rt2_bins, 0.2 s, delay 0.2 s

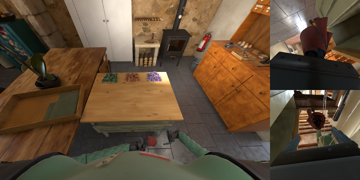R 365 -290 563, -23 93 28, -95 -15 -27, 107. L 322 -148 607, 30 -88 -38, 78 -1 63, 4. Base. Head 0 50. Camera 133 -3 1608, 64 0 -77, 0 -100 0

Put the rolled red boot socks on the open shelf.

0 125 141 129 138 107 120 1 128 128 128 128 128 128 255 128 128 128 128 128
